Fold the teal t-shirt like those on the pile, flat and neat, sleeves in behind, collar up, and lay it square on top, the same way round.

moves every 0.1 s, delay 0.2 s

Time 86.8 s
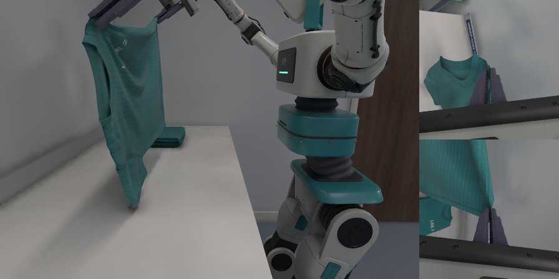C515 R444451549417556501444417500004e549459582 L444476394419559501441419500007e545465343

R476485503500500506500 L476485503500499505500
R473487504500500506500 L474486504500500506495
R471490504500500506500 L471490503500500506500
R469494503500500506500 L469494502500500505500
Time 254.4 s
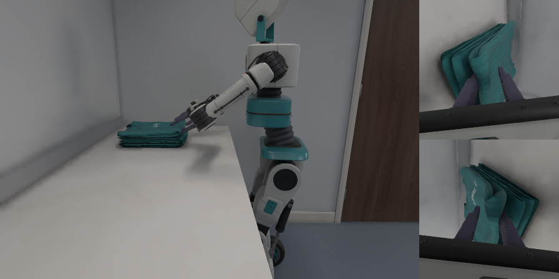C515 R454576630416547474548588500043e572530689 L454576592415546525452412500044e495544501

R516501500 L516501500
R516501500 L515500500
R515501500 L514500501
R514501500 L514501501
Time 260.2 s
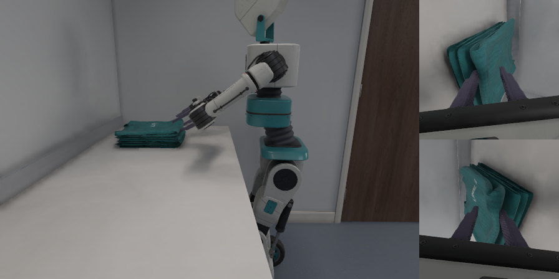C515 R456572630417548473550587500050e572525691 L457572592416548525450413500050e494543502

R513500502500500498500 L512500498500500499500
R515499503500500498500 L515499498500500498500e500500502
R516497502500500497500 L515498498500500497500
R512495502500500496500 L511495498500500496500
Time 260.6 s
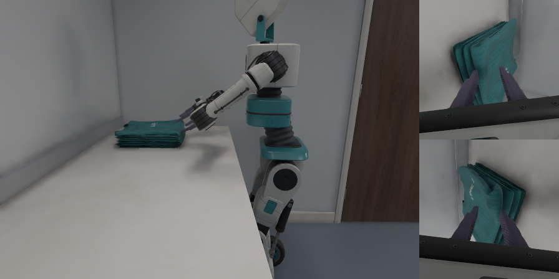C515 R462572631418550473552586500050e575521692 L462572591417550526449414500050e495544502

R507493503500500495497 L507493497500500494497
R503491503500500494500 L502490498500500494500
R501488502500500494500 L500488499500500494500
R500486501500500494500 L499486499500499494500
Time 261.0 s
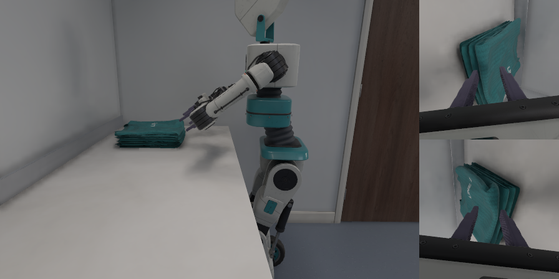C515 R466570632421555474557582500050e577514694 L466570590421556526442418500050e495544502

R499485501500500493500 L499484499500500494500
R498485501500500494492 L499485499500500494492
R498486500500500495488 L498486499500500495489
R497486500500500495500 L497486499500500495500
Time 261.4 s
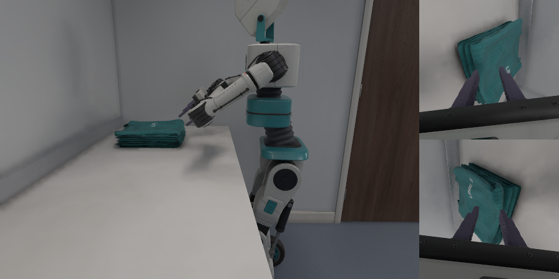C515 R466563632427563474565576500040e575510695 L466563589427563526435424500039e493541503

R495487501500500495497 L495487499500500495497
R494488501500500495500 L494488499500500496500
R494488501500500496500 L493489499500499496500
R494490501500500497500 L494490499500500497500
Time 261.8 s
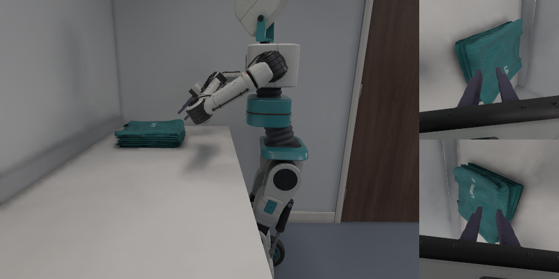C515 R465557633432568474571571500032e572511695 L464557589432568526429429500033e491538504

R494493501500500498500 L495492500500500498497
R495495500500500499500 L496495499
R498496500500500499497 L497497499500500499500
hold
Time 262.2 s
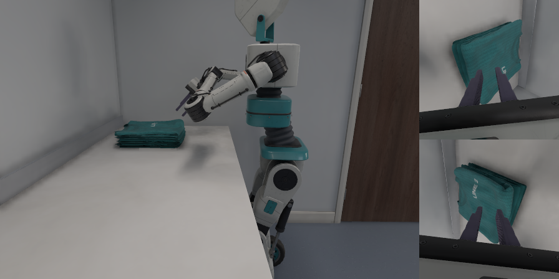C515 R462553633435571474574567500032e567513694 L462553589435571526426433500030e490536505

L499499500
hold
R499500500
hold
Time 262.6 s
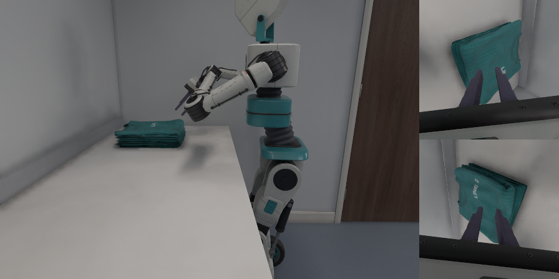C515 R462553633436572474574567500029e566513694 L461553588435572526426433500030e489535505

R500500500
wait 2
R498501500500500502500
R496501501500500504500
R493502502501501507500
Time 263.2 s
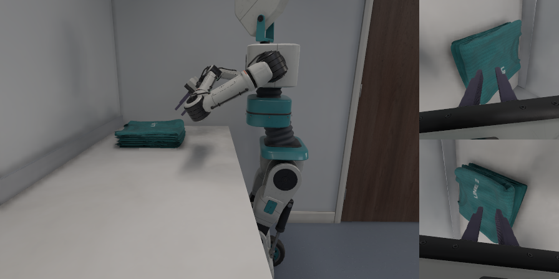C515 R462553633436572474574567500029e566513694 L461553588435572526426433500030e489535505

R490503503501501510500
R488505503501501513500
R486506504501502515500
R485507504501502516500
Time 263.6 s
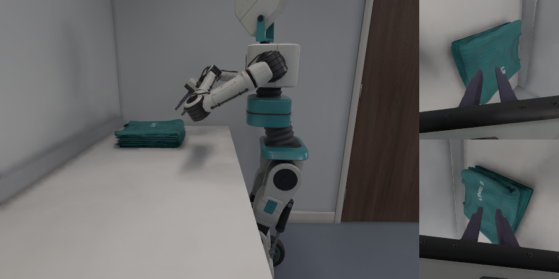C515 R458553634428565475567574501029e568514694 L461553588435572526426433500030e489535505

R485508503501502516500
R486508503501502516500
R486509503501502516500
R486510502501502517500
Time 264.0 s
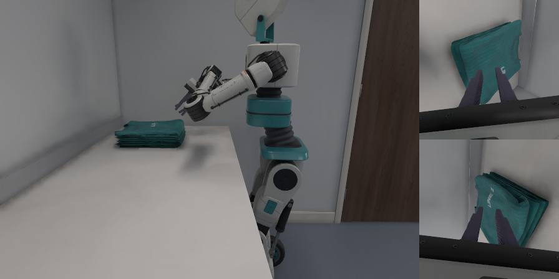C515 R452557635414546478548588500029e571519693 L461553588435572526426433500030e489535505

R487511503501502516500
R490513503501502513500
R493514502500502510500
R496513501500501506500
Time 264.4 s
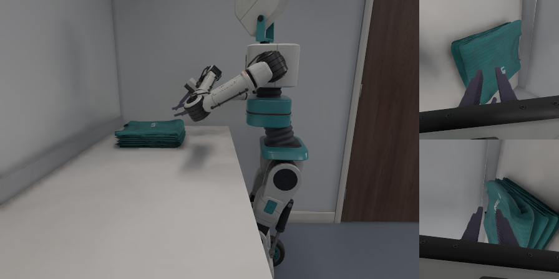C515 R447561636406527480528596500029e576537685 L461553588435572526426433500030e489535505

R498512500501500503500
R499509500500500502500
R500507500
R500507500
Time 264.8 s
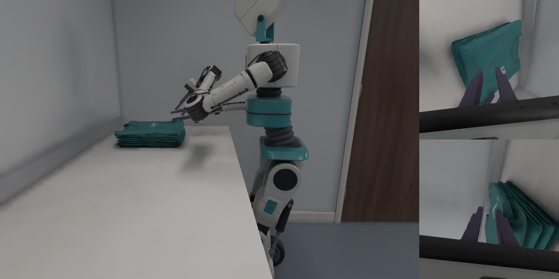C515 R444567637403515482515599500029e580550675 L461553588435572526426433500030e489535505

R500508500
R500508500
R500508500
R500507500
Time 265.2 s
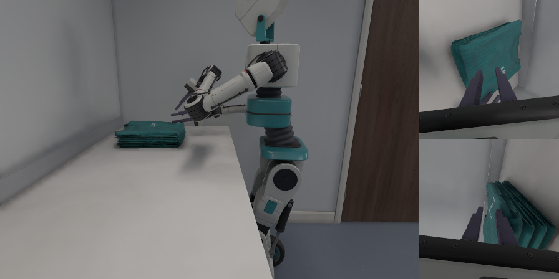C515 R444571637403514482514599500029e581553671 L461553588435572526426433500030e489535505

R500506500
R500506500
R500505500
R500504501
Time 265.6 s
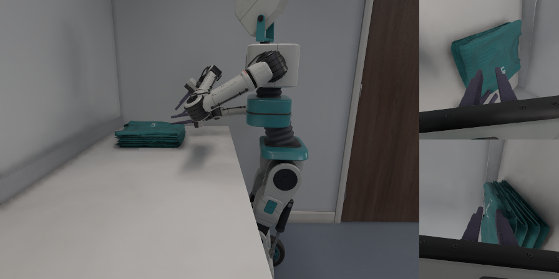C515 R444573637403513482514599500029e581555669 L461553588435572526426433500030e489535505

hold
hold
R500500500
R500496500
R500491501
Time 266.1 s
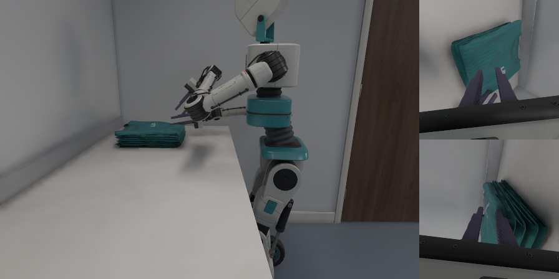C515 R444574637403513481513599500028e582556669 L461553588435572526426433500030e489535505

R500487500
R500488499500500499500
R499490500500500498500
R497488500500500497500
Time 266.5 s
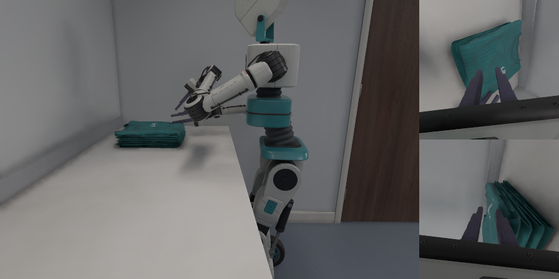C515 R444570637403514482514599500029e581553672 L461553588435572526426433500030e489535505

R496485500500500495500
R494484499500500493500
R491485500501500491500
R485486500501500490500
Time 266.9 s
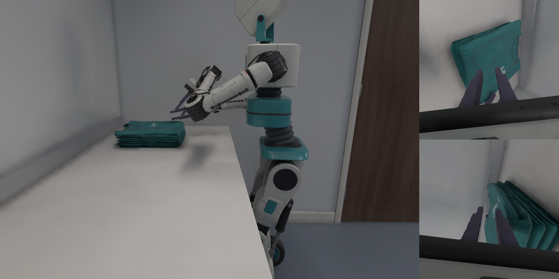C515 R443566637403518482518598500029e577545679 L461553588435572526426433500030e489535505

R479487500500500489500
R475489501500500488500
R473491500500499489500
R473494499500499490500
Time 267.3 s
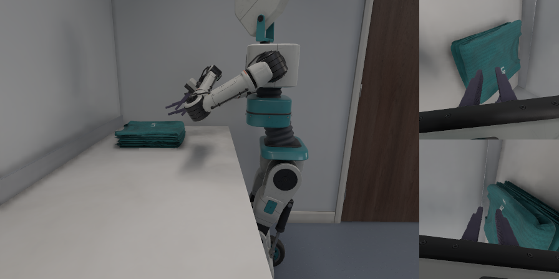C515 R436559637407533483533594500029e563532687 L461553588435572525426433500030e489535505

R474497499500500491500
R474498498500500492500
R475499499500500493500
R475500499500500493500
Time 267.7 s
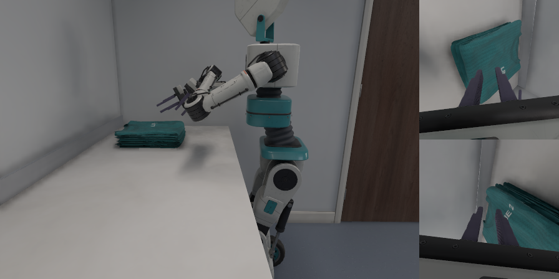C515 R426556637413546482546589501029e548525686 L461553588435572525426433500030e489535505

R474500499500500494500
R474500500500500494500
R475500500500500494500
R475500499500500495500
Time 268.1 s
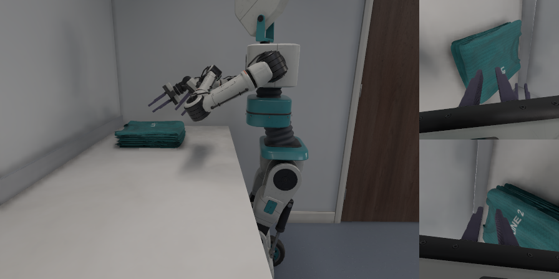C515 R412556636419556482557582501029e535523680 L461553588435572525426433500030e489535505

R475501499500501496500
R475502500500501496500
R476503500500500496500
R477505500500500497500
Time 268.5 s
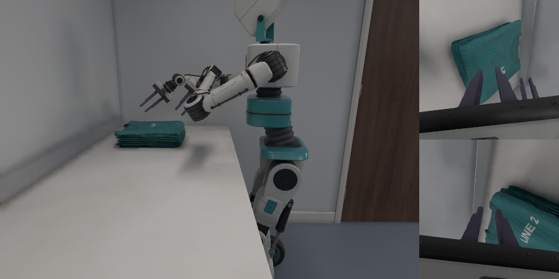C515 R401556636424563482564577501029e523521672 L461553588435572525426433500030e489535505

R478507500500501497500
R482508499
R486507499501500499500
R489506501501500499500
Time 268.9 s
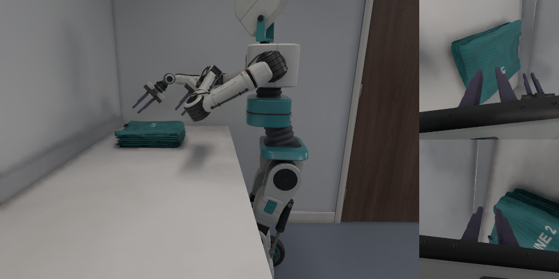C515 R391559636428567482568573500029e513518662 L461553588435572525426433500030e489535505

R493503501
R497502500
hold
hold
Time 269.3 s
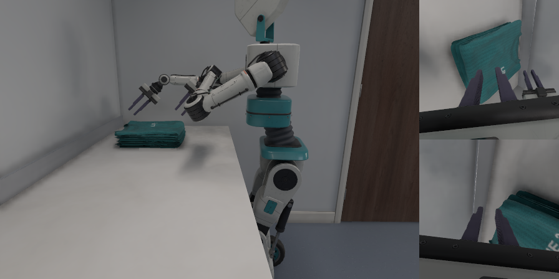C515 R386561636429568482569572501029e508517655 L461553588435572525426433500030e489535505

R496507500
R494515500
R495518499
R498518500
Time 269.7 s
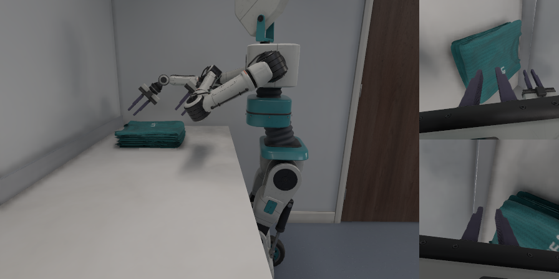C515 R385562636429568482569572501029e507517653 L461553588435572526426433500030e489535505

R500517500
R500516500
R500513500
R500511500
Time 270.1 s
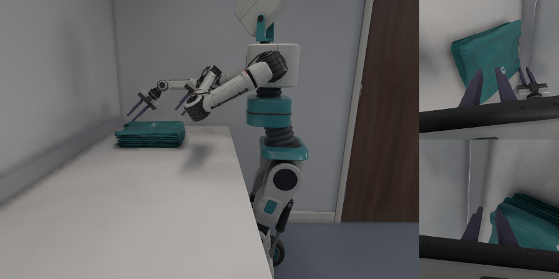C515 R383570635429568482569572501029e506519649 L461553588435572525426433500030e489535505

R500508500
R500506500
R500504500
R500504500
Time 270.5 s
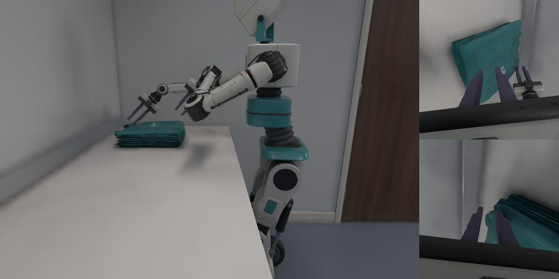C515 R384575635429568482569572501029e506521647 L461553588435572526426433500030e489535505

hold
hold
R500499500
R500495501
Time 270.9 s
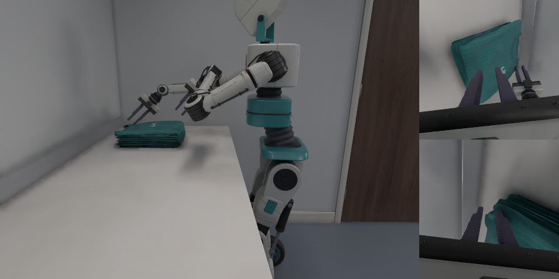C515 R383576635429568482569572501029e506521647 L461553588435572526426433500030e489535505

R500490501
R500484500
R500480500
R500478499
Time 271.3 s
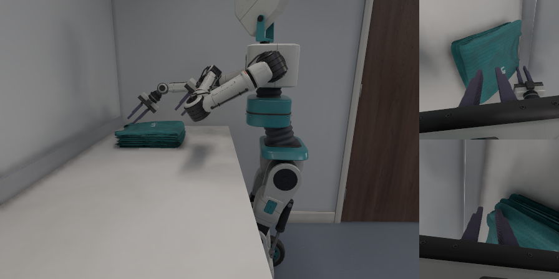C515 R384573636429568482569572501029e506521648 L461553588435572526426433500030e489535505

R500478500
R500479501e499489506
R500487500e499491504
hold
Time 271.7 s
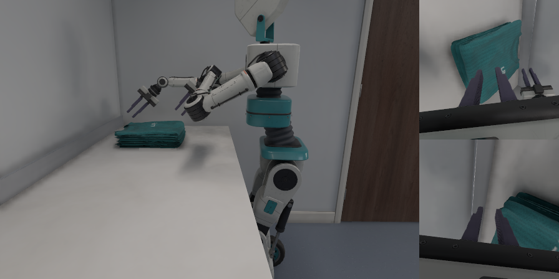C515 R383563636429568482569572501029e507518651 L461553588435572526426433500030e489535505

R500500500
hold
R500500500500500500503 L500500500500500500503
R502499500500500499500 L499500500500500499500
R504497500500500498506 L497500499500500498506
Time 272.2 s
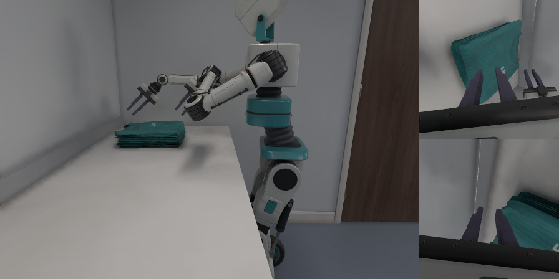C515 R384561636429568482569572501029e506515652 L461553588435572526426433500030e489535505

R507495500500500496500 L494500498500500497500
R510494500500500495506 L492500498500500495512
R514493500500500494500 L490500498500500493500
R516492501500500492507 L488500497500500492507
